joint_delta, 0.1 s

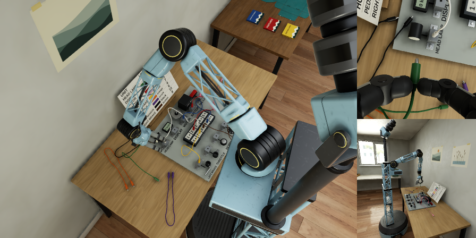R joints 27 62 38 114 99 -54 70, 611 -58 217, -7 -34 -94, -100 4 6, 5, tips 0 -17 159, 30 94 176, 0 11 160, -30 94 176. Torso joints 825. Base. Camera 167 583 1657, 19 -49 -85, -93 -38 0

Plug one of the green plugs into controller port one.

R579446530567472577351495t500517488m500475483r500500500 B500500500
